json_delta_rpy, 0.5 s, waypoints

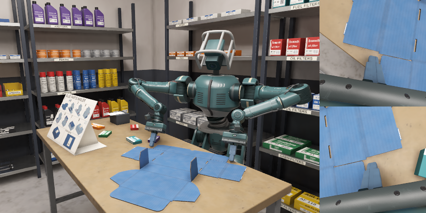R 452 -224 816, 50 1 -86, 0 -100 -1, 0. L 449 215 817, 50 1 -87, 1 -100 0, 0. Base. Camera 1593 477 1303, -85 -48 -20, -49 87 -1

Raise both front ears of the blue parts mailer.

{"right": {"position": {"x": 0.0, "y": 0.1, "z": -4.0}}, "left": {"position": {"x": -0.3, "y": -0.5, "z": -3.6}, "rotation": {"roll": 0.0, "pitch": 0.0, "yaw": -0.8}}, "base": {"forward": -0.6, "left": 0.3, "turn_left": 0.0}}
